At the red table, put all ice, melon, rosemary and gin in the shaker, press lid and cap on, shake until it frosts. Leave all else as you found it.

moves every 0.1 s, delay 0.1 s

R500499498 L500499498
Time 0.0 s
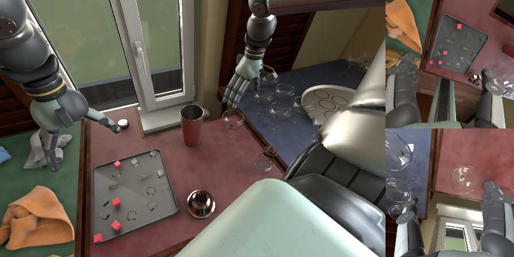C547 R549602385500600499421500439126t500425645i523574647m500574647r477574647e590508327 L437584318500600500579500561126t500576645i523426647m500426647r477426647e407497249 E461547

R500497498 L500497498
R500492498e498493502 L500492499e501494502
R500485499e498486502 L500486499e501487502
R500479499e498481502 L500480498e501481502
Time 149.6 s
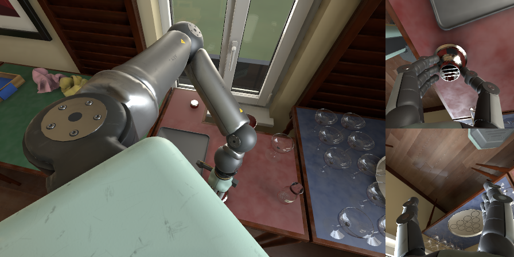C553 R654602180499600500440500580126t500425645i523574647m500574647r477574647e596507139 L525670307500600500558500582040t500530645i523472647m500472647r477472646e494560363 E552553

Lt500498500i500505500m500505500r500505500
Lt500501500i500505500m500500499r500505500
Lt500501500i500505500r500505500
Li500505500r500505500
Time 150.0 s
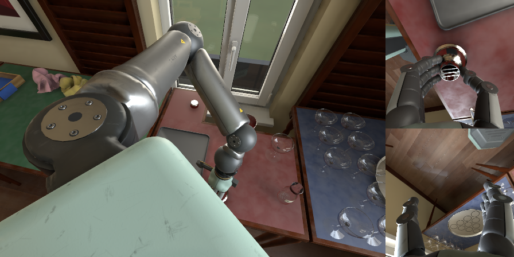C553 R654602180499600500440500580126t500425645i523574647m500574647r477574647e596507139 L525670307500600500558500582038t500529645i523478647m500473647r477477646e494560363 E552553

Li500505500r500505500
Li500505500m500499501r500505500
Li500505500r500505500
Li500505500r500505500
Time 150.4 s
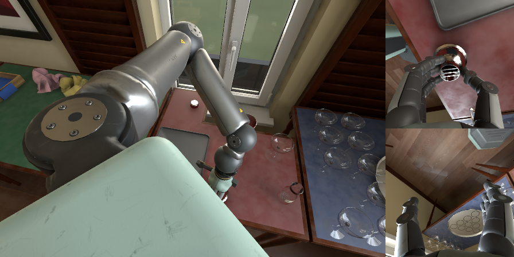C553 R654602180499600500440500580126t500425645i523574647m500574647r477574647e596507139 L525670307500600500558500582040t500529645i523483647m500472646r477483646e494560363 E552553

Li500505500r500505500
Li500505500r500500499
Li500506500r500499500
Li500506500
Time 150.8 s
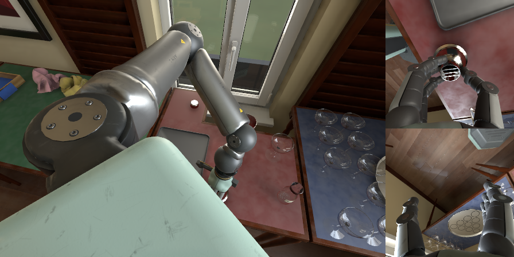C553 R655602180499600500440500580126t500425645i523574647m500574647r477574647e596507139 L525670307500600500558500582041t500530645i523487647m500471647r477485647e494560363 E552553

Li500507499
Li500508499
Lt500494498i500505498m500503499r500503499
Lt500484495i500508496m500509498r500508497
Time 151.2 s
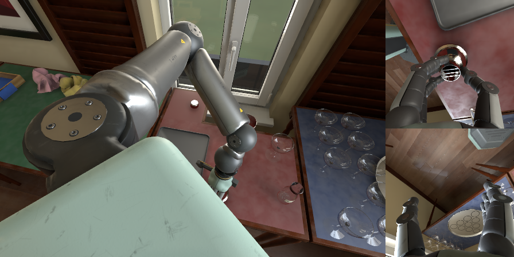C553 R655602180499600500440500580126t500425645i523574647m500574647r477574647e596507139 L525670307500600500558500582041t500530645i523490648m500471647r477484647e495560363 E552553

Lt500475491i500513493m500513496r500512495
Lm500511497
Lt500482494i500509496m500507498r500509497
Lt500483495
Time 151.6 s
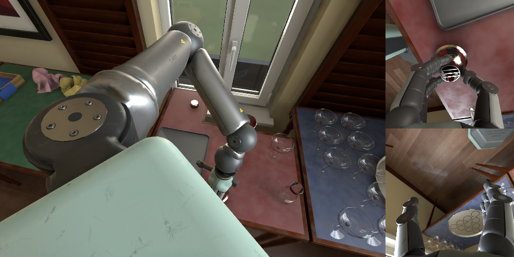C553 R655602180499600500440500580126t500425645i523574647m500574647r477574647e596507139 L525670307500600500558500582035t500527644i523492646m500475646r477486646e494560363 E552553

L500497500i500508497
L501486503m500508498
L504472509
L509459520
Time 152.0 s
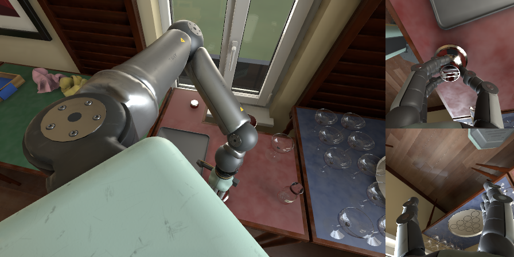C553 R654602180499600500440500580126t500425645i523574647m500574647r477574647e596507139 L526666308500600500558500582035t500527644i523492646m500474646r477485646e493556364 E552553

L514451530t500481494i500510496m500510498r500511496
L517450536t500478492i500511495m500511497r500512495e476462504
L519452539t500476491i500512495m500512497r500513495e479465501
L520455541e481471500
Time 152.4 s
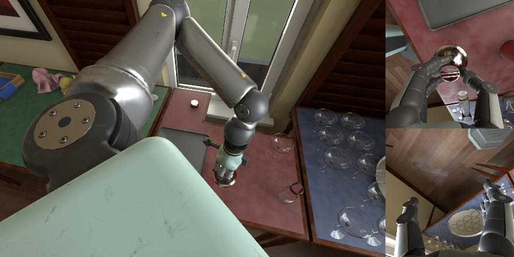C553 R654601180499600500440500580126t500425645i523574647m500574647r477574647e596507139 L532648319500600500558500582035t500527644i523492646m500474646r477486646e485543366 E552553

L521456543
L522459544m500513496e494472495
L522463546e500471493
L525470551e506480494
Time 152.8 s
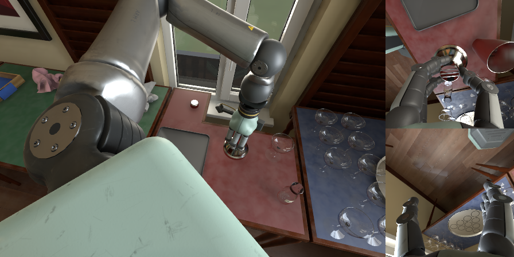C553 R655601180499600500440500580126t500425645i523574647m500574647r477574647e596507139 L543626340500600499558500582035t500527644i523492646m500474646r477486646e478528364 E552553

L526480553e513490495
L522494546
L517504537
L510510522
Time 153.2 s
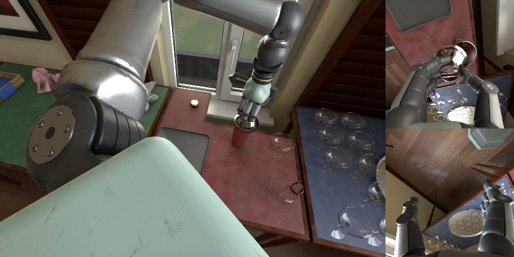C553 R654601180499600500440500580126t500425645i523574647m500574647r477574647e596507139 L553619359500600499558501582035t500527644i523492646m500474646r477486646e482525363 E552553

L504512510
L500508503
hold
hold
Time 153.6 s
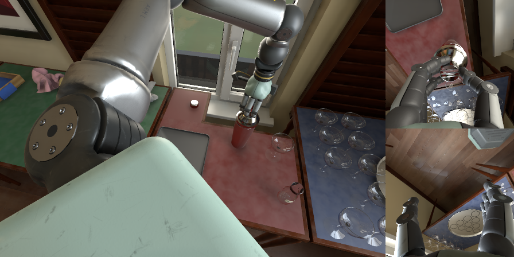C553 R654601180499600500440500580126t500425645i523574647m500574647r477574647e596506139 L556624365500600500558500582035t500527644i523492646m500474646r477486646e486528363 E552553

hold
L499499501
L499500502499500501500
L498501503498500501500
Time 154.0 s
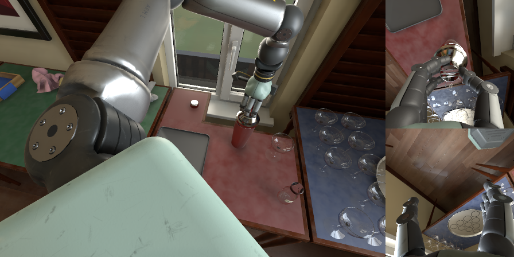C553 R654601180499600500440500580126t500425645i523574647m500574647r477574647e596507139 L556624365500600500558500582035t500527644i523492646m500474646r477486646e486528363 E552553

L498502502
L498504501i500511495r500514494
L499505500
L499505499
